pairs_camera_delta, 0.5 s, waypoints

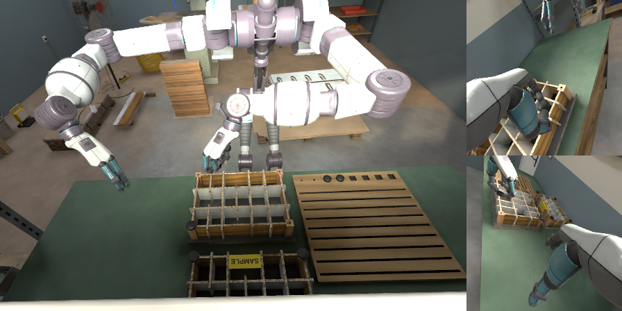R -421 67 794, 5 70 71, 75 44 -49, 119, tips 21 -14 152, 30 130 154, 6 130 155. L -57 45 868, 6 70 71, 64 -57 52, 12, tips 24 -36 133, 26 -81 135, 9 -56 79. Base. Camera 772, -6 -70 -71

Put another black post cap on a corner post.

R: position x=+0 y=+0 z=+0 rotation rx=-0.1 ry=+0.0 rz=+0.0 thumb thumb_x=+0 thumb_y=+0 thumb_z=+0 index index_x=+0 index_y=+0 index_z=+0 middle middle_x=+0 middle_y=+0 middle_z=+0 | L: position x=-79 y=+20 z=+17 rotation rx=+0.5 ry=+3.5 rz=+3.8 grip=-12 thumb thumb_x=+2 thumb_y=-15 thumb_z=-6 index index_x=+3 index_y=+13 index_z=-5 middle middle_x=+0 middle_y=+0 middle_z=+0 | base forward=+0 left=+0 turn_left=+0.0
